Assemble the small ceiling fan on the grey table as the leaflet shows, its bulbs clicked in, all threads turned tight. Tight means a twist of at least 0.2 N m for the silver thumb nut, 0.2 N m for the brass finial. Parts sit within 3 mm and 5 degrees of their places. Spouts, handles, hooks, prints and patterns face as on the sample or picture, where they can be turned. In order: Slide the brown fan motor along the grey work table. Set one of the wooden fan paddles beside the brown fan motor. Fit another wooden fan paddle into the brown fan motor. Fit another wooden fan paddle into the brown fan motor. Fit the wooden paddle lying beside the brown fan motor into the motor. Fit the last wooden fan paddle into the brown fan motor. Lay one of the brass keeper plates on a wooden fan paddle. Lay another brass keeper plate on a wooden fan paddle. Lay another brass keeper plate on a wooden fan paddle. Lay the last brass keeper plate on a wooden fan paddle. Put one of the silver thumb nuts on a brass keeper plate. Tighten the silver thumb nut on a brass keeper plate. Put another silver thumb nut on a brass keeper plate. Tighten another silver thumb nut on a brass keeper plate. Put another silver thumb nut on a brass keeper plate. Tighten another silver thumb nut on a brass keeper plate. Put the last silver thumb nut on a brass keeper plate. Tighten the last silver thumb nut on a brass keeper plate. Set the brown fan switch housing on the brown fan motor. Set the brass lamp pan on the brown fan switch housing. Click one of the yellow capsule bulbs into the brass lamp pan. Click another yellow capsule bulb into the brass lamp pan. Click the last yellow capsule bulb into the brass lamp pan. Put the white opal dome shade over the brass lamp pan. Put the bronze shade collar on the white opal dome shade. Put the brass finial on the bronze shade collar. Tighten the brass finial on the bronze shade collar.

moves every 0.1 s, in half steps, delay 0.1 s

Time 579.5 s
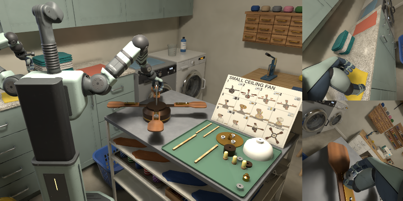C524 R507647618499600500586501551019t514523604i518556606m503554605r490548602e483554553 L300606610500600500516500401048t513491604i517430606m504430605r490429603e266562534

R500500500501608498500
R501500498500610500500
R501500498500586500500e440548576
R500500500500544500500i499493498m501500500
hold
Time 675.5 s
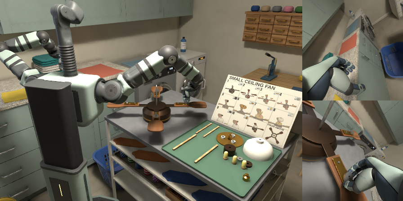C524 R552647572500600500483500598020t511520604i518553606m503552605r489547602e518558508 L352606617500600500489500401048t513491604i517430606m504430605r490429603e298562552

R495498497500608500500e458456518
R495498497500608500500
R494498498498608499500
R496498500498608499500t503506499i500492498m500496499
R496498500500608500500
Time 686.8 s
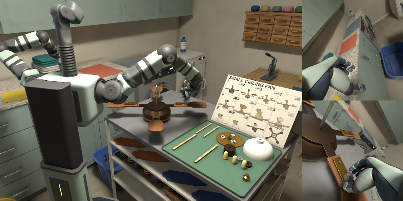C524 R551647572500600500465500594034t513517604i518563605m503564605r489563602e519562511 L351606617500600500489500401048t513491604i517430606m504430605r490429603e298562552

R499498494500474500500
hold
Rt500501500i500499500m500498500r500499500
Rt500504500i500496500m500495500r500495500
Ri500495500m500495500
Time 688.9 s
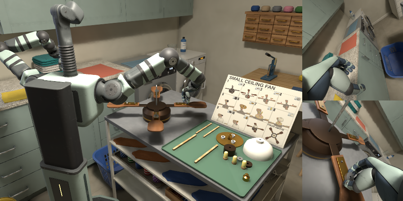C524 R551648571500600500463500593019t511522604i518553605m503554605r489549602e520563511 L352606617500600500489500401048t513491604i517430606m504430605r490429603e298562552

R499496502501570498500t505526490i499486495m501489496r500498500
R499496502501572498500
R500496500502548501500
R498496499500520500500e496492495
hold
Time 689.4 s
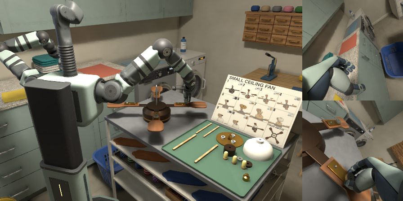C524 R551648571500600500514500599018t509523604i518552605m503555606r489548602e513553510 L351606617500600500489500401048t513491604i517430606m504430605r490429603e298562552

R501496498501500498500t508526490i499487495m500488495
hold
hold
Rt506520494i500490497m501491497
Rt502507498i500497499m500497499
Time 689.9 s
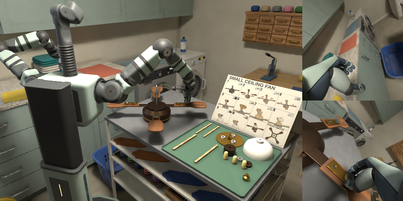C524 R551648571500600500514500599018t510523604i517552605m503554606r489547602e513553509 L351606617500600500489500401048t513491604i517430606m504430605r490429603e298562552

Rt499500500i500501500m500501500
R498498499t499499500r500501500
Ri499501500m500501500r500502500
Rt500500499m500501500
Rt501498500i500503500m500503500r500504500
Rt502495500i500507500m500506500r500509500
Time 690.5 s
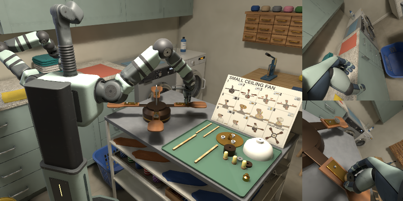C524 R551648571501600500514500599023t509520604i517555605m503557606r489549602e513553509 L351606617500600500489500401048t513491604i517430606m504430605r490429603e298562552

Ri500509500m500506499r500511500
Rt502497500i500506500m500504499r500510500
Ri500502500
Rt501500500
R499498497500492500500
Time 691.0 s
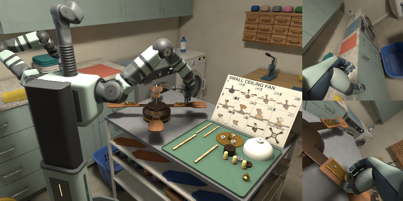C524 R551648571501600500514500599034t512516604i517563605m503563605r489562602e513553509 L351606617500600500489500401048t513491604i517430606m504430605r490429603e298562552

R499498497499456502500t501501500
R500500496499418502500m501499500
R500500496500396500500
R499500497500400500500
R499500497500434500500
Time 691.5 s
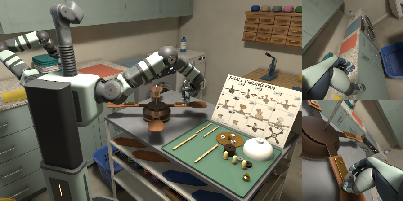C524 R551647571500600500456500590033t513517604i517562605m504562605r489562602e519561510 L351606617500600500489500401048t513491604i517430606m504430605r490429603e298562552

hold
R495496497
Rt500501500i500499500m500499500r500498500
Rt500504500i500495500m500495500r500495500
R498498499500500500500
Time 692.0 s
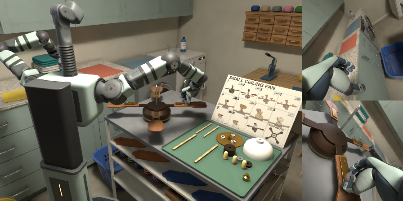C524 R551647571500600500440500580032t513517604i517562605m504561605r489561602e522568512 L351606617500600500489500401048t513491604i517430606m504430605r490429603e298562552

Rt500504500i500495500m500495500r500495500
Rt500504500i500495500m500495500r500495500
R499498497t500499500i500495500m500495500r500495500
Ri500495500m500495500r500495500
Rt500502500i500499500m500499500r500496500
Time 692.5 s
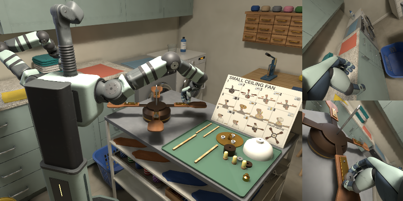C524 R551647571500600500440500580023t513520604i517555606m504555606r489553602e522568512 L351606617500600500489500401048t513491604i517430606m504430605r490429603e298562552

Rt500507499i500497499m500499499
Rt501512497i500495498m500498498
Rt501512497i500494498m500497498
Ri500493498m500495498r500499500
Rt500510498
hold
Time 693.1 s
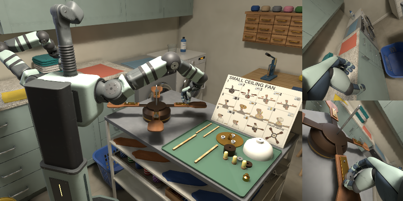C524 R551648571500600500440500580020t513522604i518554605m504555605r489549602e522568512 L351606617500600500489500401048t513491604i517430606m504430605r490429603e298562552

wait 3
R499500497
hold
hold
R498500499500530500500t501514496i499492497m500494498
R500498500500558500500t503525491i499485495m500491497
R500498500501568498500t505535484i499480492m500488496
R500498500501560498500m500487495
R500498500500538500500t509535483i497480491m501486494r500498500
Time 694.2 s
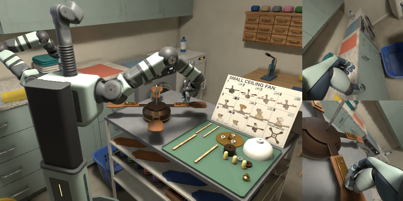C524 R551648571500600500468500595018t509523604i520552605m503555605r489549602e519561510 L351606617500600500489500401048t513491604i517430606m504430605r490429603e298562552

Rm501485494
Rt512534484
R500498500
R500498500501506498500t513534483i494482491
R499498502501534498500
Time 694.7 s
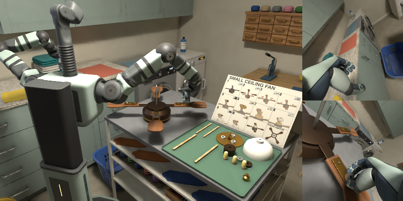C524 R551648571500600500485500599015t507525604i523550604m503555606r489547602e517558510 L351606617500600500489500401048t513491604i517430606m504430605r490429603e298562552

R501498503500558500500t514534483i495481491
R503498502500546500500
R504498500
Rt514536482i500479491m502486494
hold
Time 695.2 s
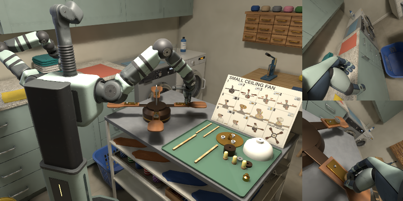C524 R551648571500600500513500599018t510523604i515553605m503553605r489547602e513553510 L351606617500600500489500401048t513491604i517430606m504430605r490429603e298562552

R499498497500502500500t510529488i501484494m501491496
Rt503510498i500494499m499497499
Rt499500500i499500500m499500500
Rt499499500i499500500m499500500r500501500
Ri499500500m500501500r500502500
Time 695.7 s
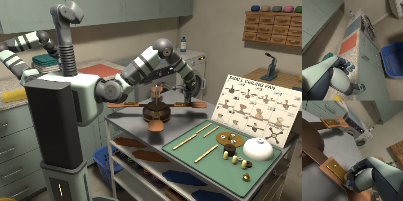C524 R551648571500600500514500599021t509521605i516555606m503554606r489547602e513553510 L351606617500600500489500401048t513491604i517430606m504430605r490429603e298562552

Rt501500499i499501499
Rt501498499i499503499m500503499r500504500
Rt502494499i500507499m500506499r500509500
Rt503493500i501509499m500507499r500513500
Rt502497500i503506500
R498498499500492500500t502500501i502501501
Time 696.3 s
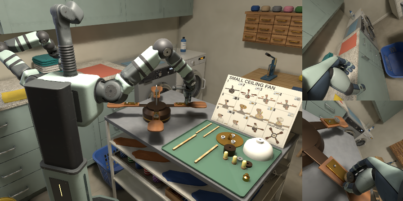C524 R552648571500600500514500599032t511516604i515561605m503560605r489556602e513553510 L351606617500600500489500401048t513491604i517430606m504430605r490429603e298562552

R498498499500456500500i502498501
R499500497500418500500
R500502496500398500500t500501500
R500502496500398500500
R499500494500434500500
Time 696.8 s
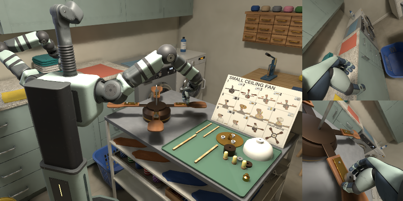C524 R551648571500600500465500594034t513516605i518562605m503562605r489562602e519562511 L351606617500600500489500401048t513491604i517430606m504430605r490429603e298562552

hold
hold
Rt500501500i500498500m501499501r500498500
Rt500505500i500499500m501496501r500495500
hold
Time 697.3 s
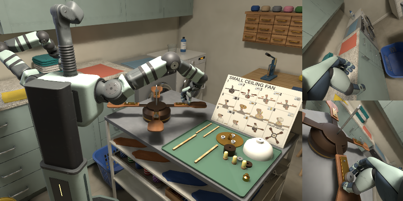C524 R551648571500600500440500580033t513516604i518562605m503562605r489562602e522568512 L351606617500600500489500401048t513491604i517430606m504430605r490429603e298562552

Rm500495500r500495500
Rt500504500m500494500r500495500
Rt500499500m500494500r500495500
Rm500494500r500495500
R498498499t500503500i500498500m500499499r500498500
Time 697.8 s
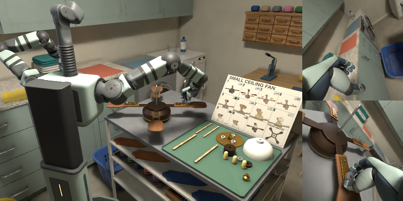C524 R552648571500600500440500580025t513521605i518561605m504555606r489554602e522568512 L352606617500600500489500401048t513491604i517430606m504430605r490429603e298562552

Rt500508498i500496499m500498498
Rt500507499m500499499
Rm500497499r500499500
hold
hold
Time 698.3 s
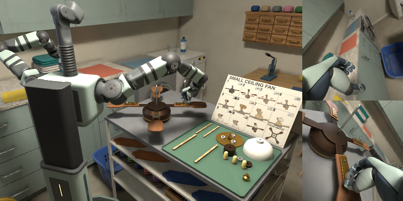C524 R552648571500600500440500580022t513522604i518557604m503555606r489551602e522568512 L352606617500600500489500401048t513491604i517430606m504430605r490429603e298562552

hold
R496498500500528500500t500506499i500498500
R497498498500558500500t501512497i500496499m500495498
R497496498500568500500t502519495i500492499m500494498
R497496498501560498500t503523492i500491497m500492497e476458485
R497496498501536498500t504525491i499489497m500489496
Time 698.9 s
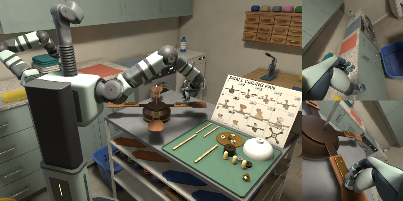C524 R551648571500600500474500596019t511523604i518555604m503556606r489551602e518561511 L351606617500600500489500401048t513491604i517430606m504430605r490429603e298562552

R499496497500514500500t506528489i499488496m500487495
Rt508530486i499487495m501485493
Rt509533484i499485494m501484493
R501498498501506498500
R499496502501534498500t509532484
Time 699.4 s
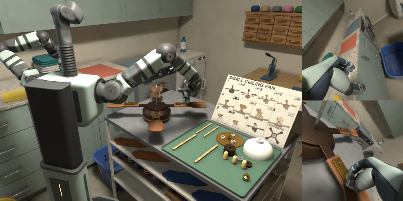C524 R551648571500600500484500599017t509525604i518553604m504556606r489551602e517558509 L351606617500600500489500401048t513491604i517430606m504430605r490429603e298562552

R497496501500560500500t510532484
R500496500500548500500
hold
Rt514532484i499487495m500482492
hold
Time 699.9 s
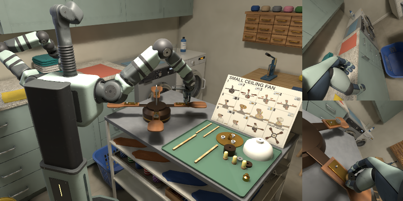C524 R550648571500600500513500599017t507525604i518552604m504557606r489551602e513553509 L351606617500600500489500401048t513491604i517430606m504430605r490429603e298562552

Rt512526489i499490496m500486494
Rt504509498i499497499m500495499
Rt499500500i499500500m500501500
Rt499499500i499501500r500501500
Rm500501500r500502500
Rt501500500i500501500m500501500
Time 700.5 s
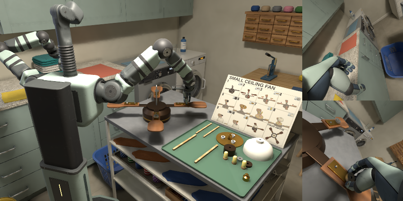C524 R551648571500600500514500599022t506522604i518554604m504559607r489552602e513553509 L351606617500600500489500401048t513491604i517430606m504430605r490429603e298562552

Rt501498500i500502500m500503500r500504500
Rt503492500i500507500m500505499r500509500
Rt505492500i499510500m500503499r500509500
Rt505495500
R497500498500494500500t504499501i499503501
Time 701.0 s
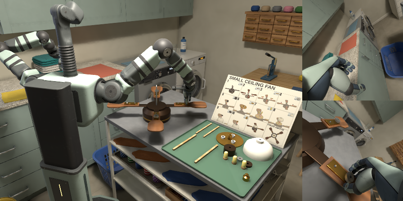C524 R551648571500600500514500599035t509516604i518563605m504563606r489561602e513553509 L352606617500600500489500401048t513491604i517430606m504430605r490429603e298562552

R498500499500458500500i500499501m499499500
R501500498500416500500t501501500i500497500
R502500497500394500500i500498500
R502500497500400500500
R500498496500438500500
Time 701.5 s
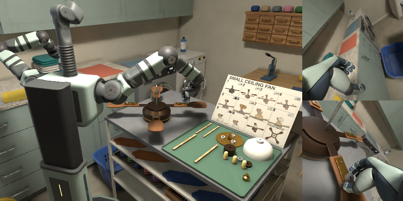C524 R551648571500600500456500590034t512516604i518562605m503562606r489562602e519562510 L351606617500600500489500401048t513491604i517430606m504430605r490429603e298562552

R498498496500476500500
R495496497
Rt500501500i500498500m500497500r500498500
Rt500504500i500495500m500494500r500495500
Ri500495500
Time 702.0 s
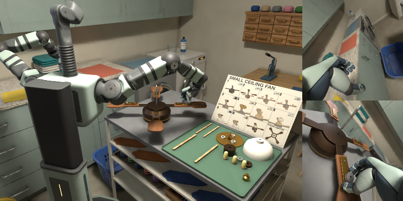C524 R551648571500600500440500580032t512516604i518561605m503561606r489562602e522568512 L351606617500600500489500401048t513491604i517430606m504430605r490429603e298562552

Rt500504500i500495500m500494499r500495500
Rt500504500i500495500m500494500r500495500
Rt500504500i500495500m500494500r500495500
Rt500499500i500495500m501500500r500495500
Rt501503499i500498499m500499498r500495500
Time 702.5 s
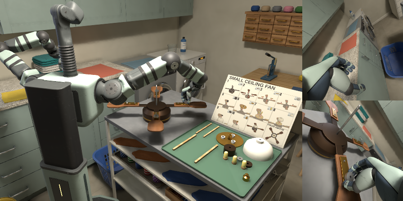C524 R551648571500600500440500580022t512520605i518555606m503554606r489554602e522568512 L351606617500600500489500401048t513491604i517430606m504430605r490429603e298562552

Rt501508498i500497498m500497498
Rt501511497i500496498
Rt501508499i500496499
hold
Rt501506499
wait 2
R496498500500528500500t501513497i499492498m501495498
